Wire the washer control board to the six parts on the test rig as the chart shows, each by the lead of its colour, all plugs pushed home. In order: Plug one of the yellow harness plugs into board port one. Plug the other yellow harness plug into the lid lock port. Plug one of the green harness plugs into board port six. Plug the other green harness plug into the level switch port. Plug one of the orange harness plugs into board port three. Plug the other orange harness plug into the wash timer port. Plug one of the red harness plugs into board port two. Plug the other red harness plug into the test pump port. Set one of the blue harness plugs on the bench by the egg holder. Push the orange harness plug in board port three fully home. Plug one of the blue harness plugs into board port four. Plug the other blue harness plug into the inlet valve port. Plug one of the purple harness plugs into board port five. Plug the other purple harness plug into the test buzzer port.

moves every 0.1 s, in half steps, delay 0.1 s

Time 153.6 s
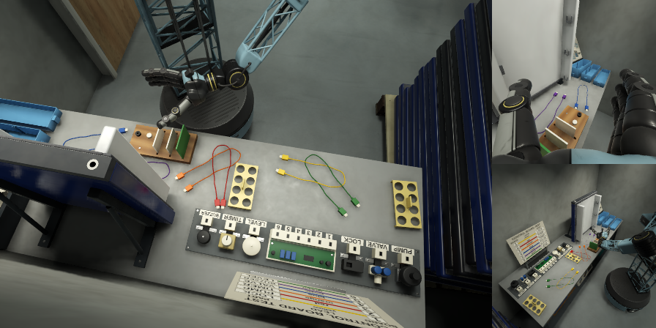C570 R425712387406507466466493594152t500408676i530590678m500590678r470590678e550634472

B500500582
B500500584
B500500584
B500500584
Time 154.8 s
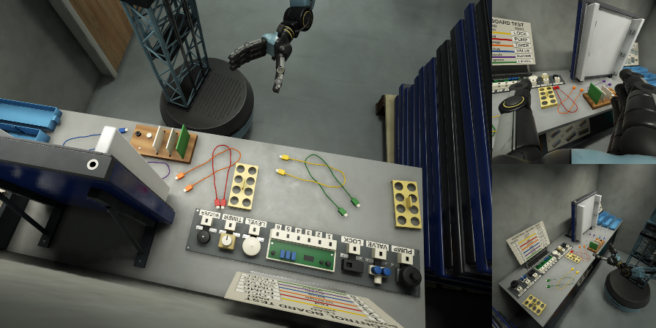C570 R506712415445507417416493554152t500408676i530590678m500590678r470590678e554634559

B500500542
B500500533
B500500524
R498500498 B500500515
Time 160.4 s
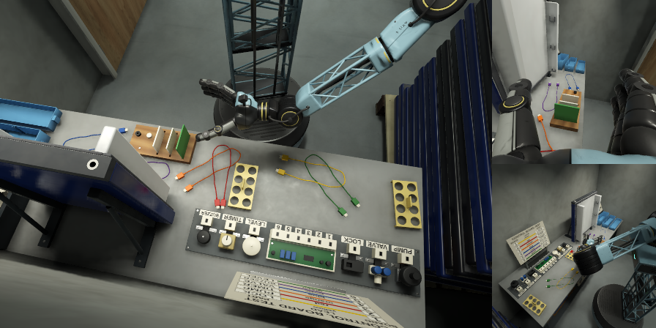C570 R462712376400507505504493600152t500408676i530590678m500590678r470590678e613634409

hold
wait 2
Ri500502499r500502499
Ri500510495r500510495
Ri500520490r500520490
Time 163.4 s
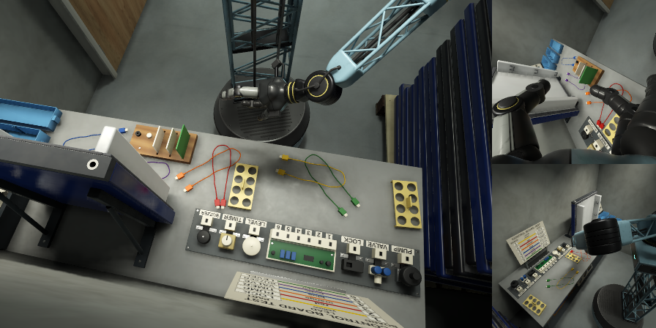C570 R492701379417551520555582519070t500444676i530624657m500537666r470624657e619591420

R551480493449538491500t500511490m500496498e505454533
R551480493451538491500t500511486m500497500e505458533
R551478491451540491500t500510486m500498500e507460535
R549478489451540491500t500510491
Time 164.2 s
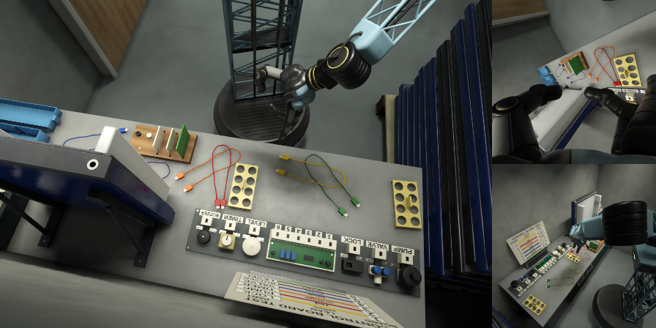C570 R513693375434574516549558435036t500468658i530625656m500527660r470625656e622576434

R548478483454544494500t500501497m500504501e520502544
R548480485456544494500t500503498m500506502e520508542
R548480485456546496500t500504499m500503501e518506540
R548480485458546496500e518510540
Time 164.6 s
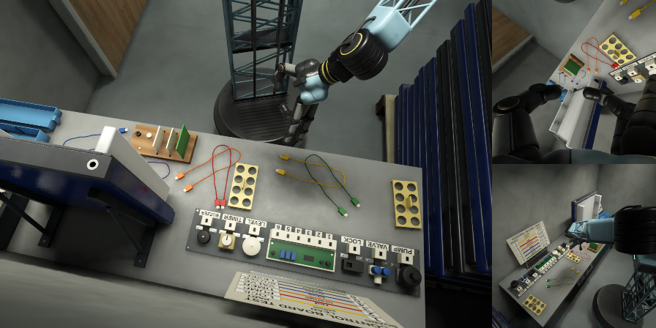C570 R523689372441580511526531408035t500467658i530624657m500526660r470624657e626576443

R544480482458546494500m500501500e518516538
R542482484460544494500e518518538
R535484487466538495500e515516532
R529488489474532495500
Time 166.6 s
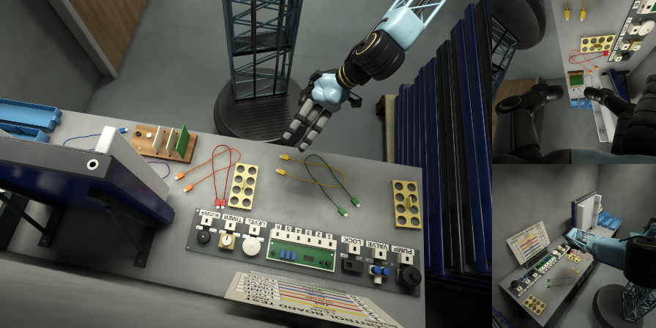C570 R537696366449586502476488404034t500470658i530624657m500527660r470624657e632593455

R500536500e498538500
R500540500e498540500
R500544500e500544500
R498544500e500544500
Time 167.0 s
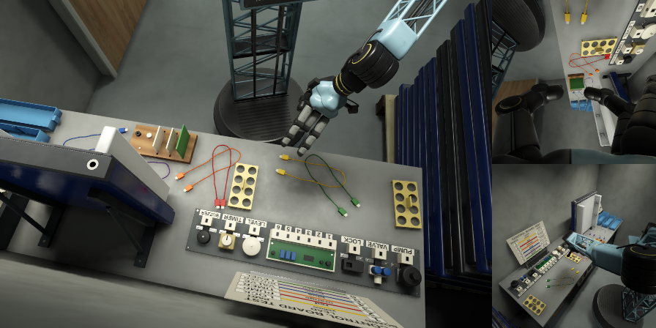C570 R537704366449586502476488404034t500470658i530624657m500527660r470624657e632600455

R498544500e500546500
R500546500e500546500
R500544500e500544500
R500542500e500542500
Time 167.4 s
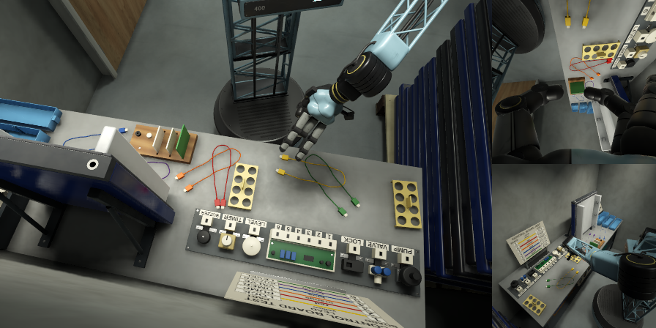C570 R537713366449586502476488404034t500470658i530624657m500527660r470624657e632609455

R500540500e500540500
R500542500e500540500
R500542500e500542500
R498542500e500542500
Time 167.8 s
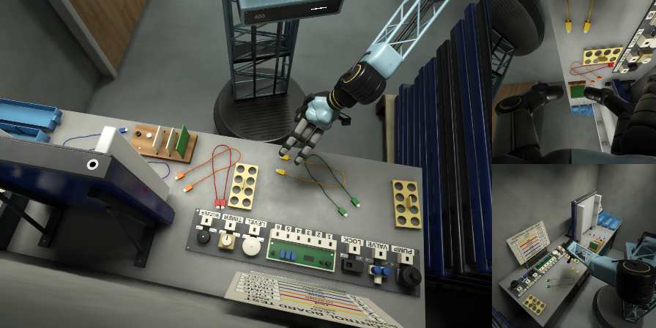C570 R537722366449586502476488404034t500470658i530624657m500527660r470624657e632618455

R498540500e500542500
R500540500e500540500
R500538500e500540500
R500538500e500538500
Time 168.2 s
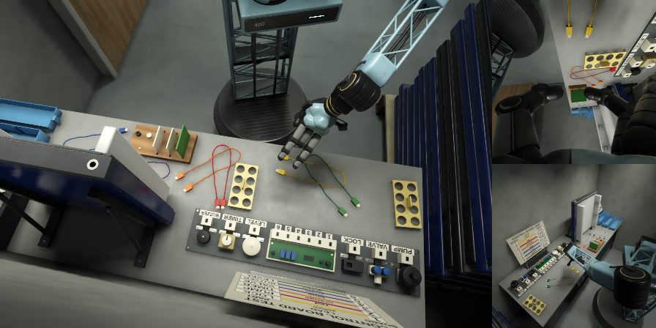C570 R537730366449586502476488404034t500470658i530624657m500527660r470624657e632626455

R500538500e500538500
R500538500e500536500
R500536500e500536500
R498534500e500536500
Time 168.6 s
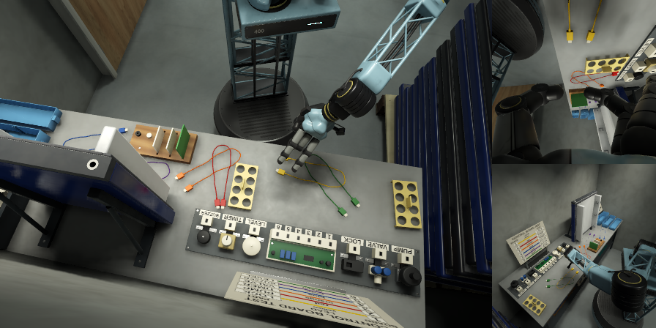C570 R537737366449586502476488404034t500470658i530624657m500527660r470624657e632634455

R498536500e500536500
R500536500e498536500
R500540500e500540500
R500540500e500540500
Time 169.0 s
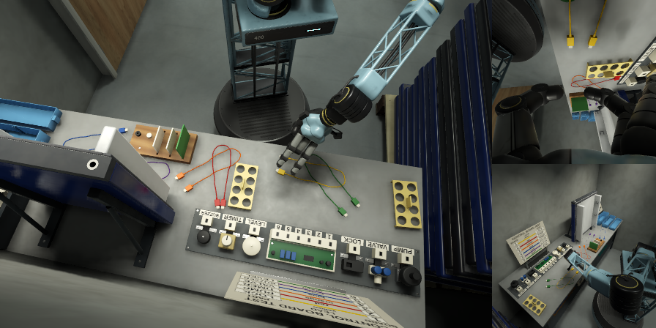C570 R537745366449586502476488404034t500470658i530624657m500527660r470624657e632641455

R500540502e500540500
R500536500e500538502
R500532500e500538502
R500526500e498532504
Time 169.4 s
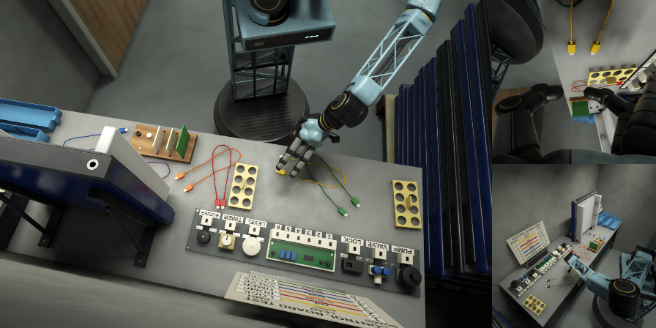C570 R537752366449586502476488404034t500470658i530624657m500527660r470624657e632649455

R500516500e500522504
hold
hold
hold
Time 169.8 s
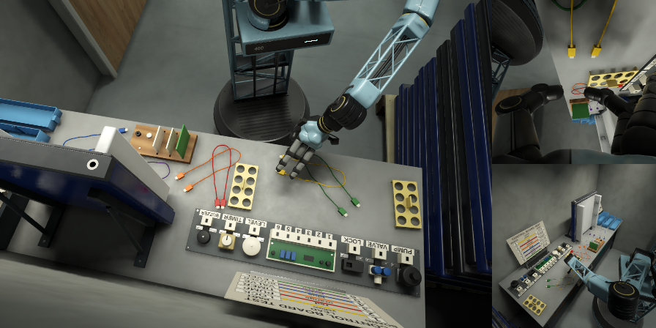C570 R537755366449586501476488404034t500470658i530624657m500527660r470624657e632654456

hold
hold
R498514502
R498530502
R498548500
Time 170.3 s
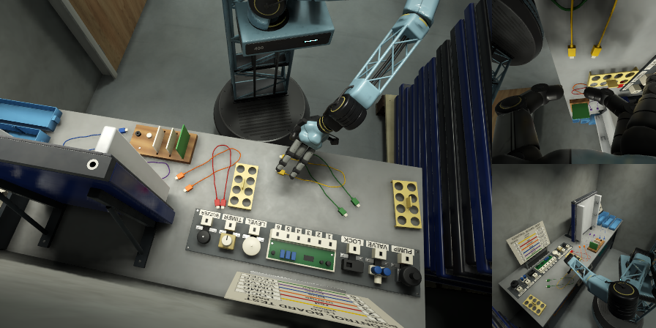C570 R537756367449586502476488404034t500470658i530624657m500527660r470624657e632654455

R500560500e504530482
R500566502e504538480
R498564502e502536478
R498548500e502524484
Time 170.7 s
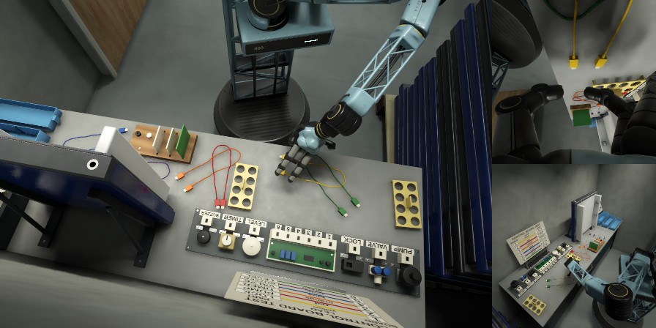C570 R537767367449586502476488404034t500470658i530624657m500527660r470624657e633660452

R500530500e501512492
R502514500e500504498
R500504500e500500500
Re500500500
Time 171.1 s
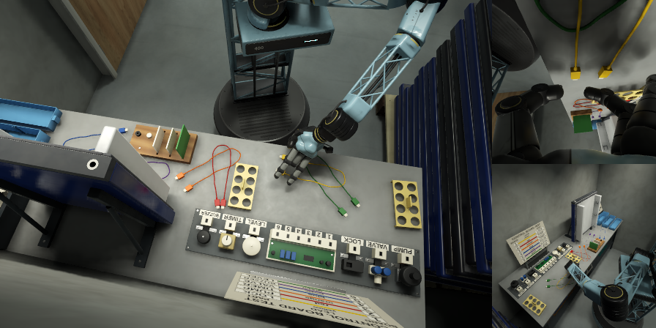C570 R537774367449586502476488404034t500470658i530624657m500527660r470624657e633664450

hold
hold
R498506498
R498514496500498500500
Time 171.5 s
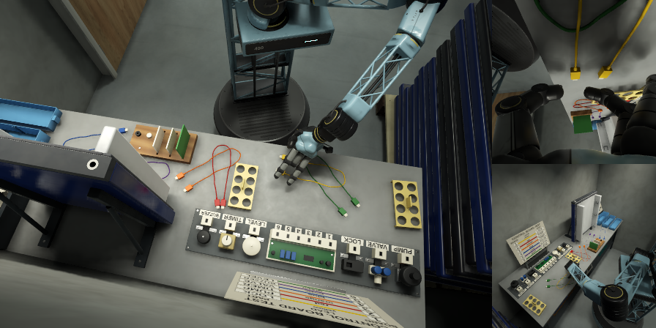C570 R537774367449586502476488404034t500470658i530624657m500527660r470624657e633664450

R497526492500496500500
R497532492500494500500
R497530494
R498520496
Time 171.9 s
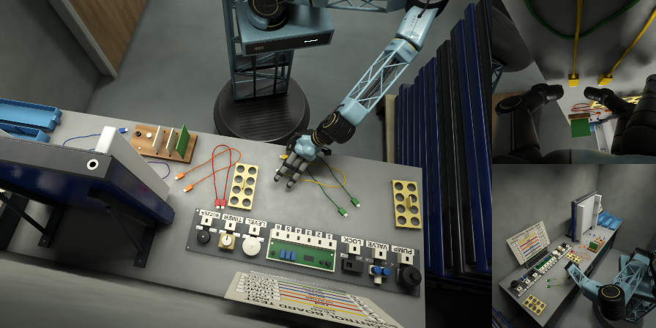C570 R536779365449586500479488403034t500470658i530624657m500527660r470624657e633666448

R500510500
R500504500
hold
hold
R500502500e502504502
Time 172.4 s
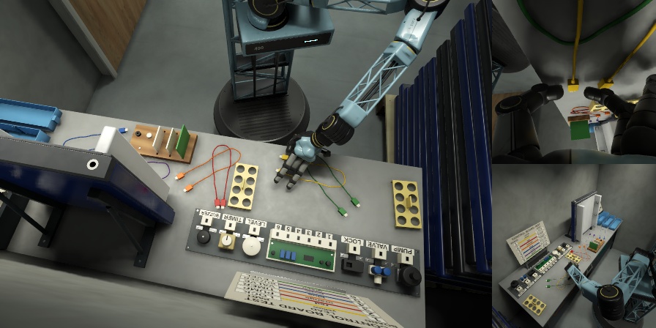C570 R536781365449586500479488403034t500470658i530624657m500527660r470624657e632667447

R500508500e502508500
R500512500e500510496
R498512500e500508496
R498512500e500506496
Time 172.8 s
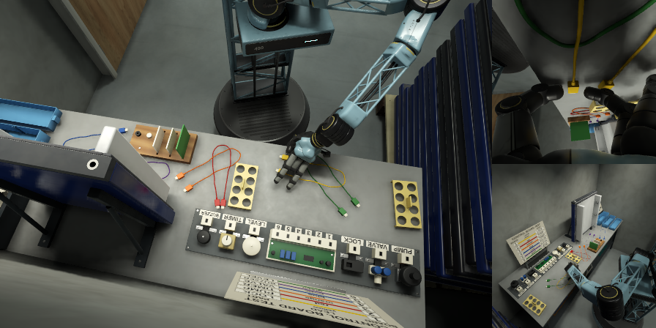C570 R537783365449586500479488403034t500470658i530624657m500527660r470624657e633668446

R500512500e499506494
R500512500e499506494
R500500500e500496502
R500498498e500498502
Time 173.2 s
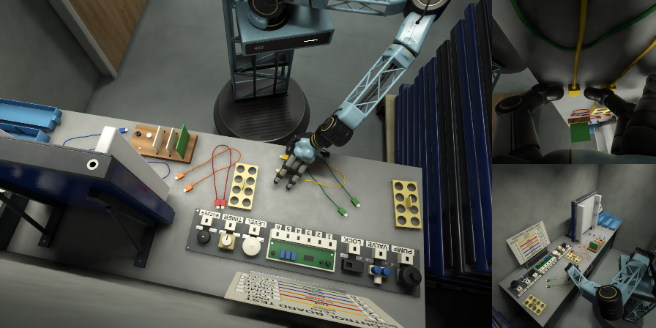C570 R536784365449586500479488403033t500471657i530624657m500527660r470624657e633669445

Rt500499502e502500504
hold
R500500500500500500500
hold
Rt500503500m500497500
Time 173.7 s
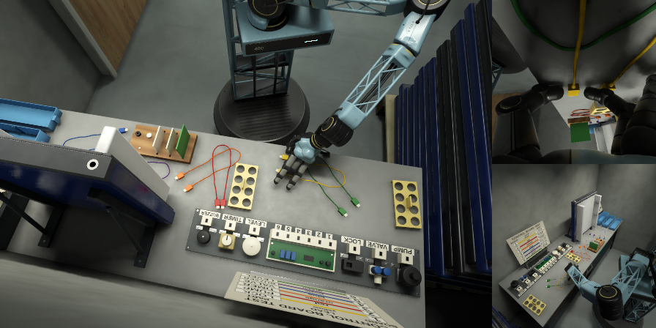C570 R536784365449586500479488403033t500471658i530624657m500527660r470624657e632669446

Rt500505500m500495500
R500502500
Rt500504500m500495500
Rm500495500
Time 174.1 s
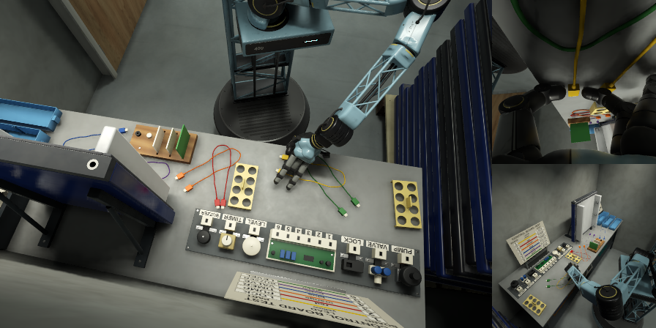C570 R536784365449586500479488403026t500474658i530624657m500523660r470624657e632669446

Rt500503500m500495500
Rt500503500m500495500
Rt500504500m500495500
Rt500501499m500496498
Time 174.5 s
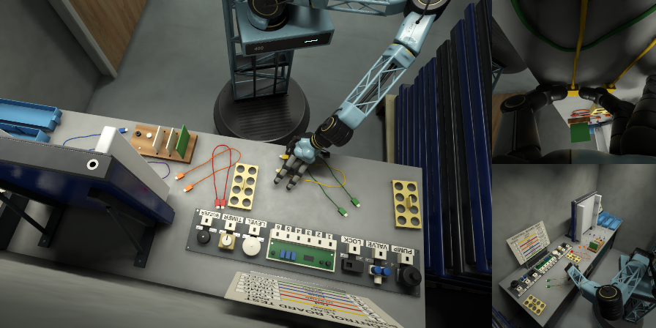C570 R537784365449586500479488403017t500477658i530624657m500518660r470624657e632669446

Rt500508495i500495504m500486491r500495504
Rt500514491i500493506m500476484r500493506
Rt500512493i500492506m500481488r500492506
Rt500509495i500492506m500485493r500492506
